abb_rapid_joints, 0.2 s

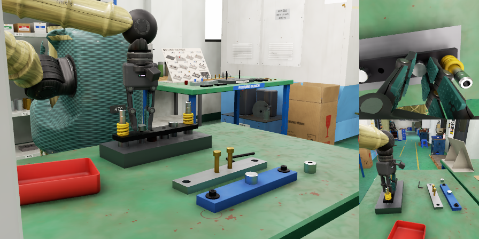R joints 129 43 63 122 -65 -77 -90, 586 -125 940, 0 0 -100, -35 -94 0, 21. Torso joints 475. Base. Camera 1378 -571 1125, -80 57 -19, 58 81 0
MoveAbsJ [129.1,43.3,62.8,122.5,-65.5,-77.4,-89.8], vmax, fine, tool0;
g_MoveTo 21.3;
Set_torso [475.3];
Set_base [0.0,0.0,0.0];

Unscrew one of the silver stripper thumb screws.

MoveAbsJ [127.8,43.8,64.5,122.5,-66.0,-78.6,-99.3], vmax, fine, tool0;
g_MoveTo 0.2;
Set_base [0.0,0.1,0.0];
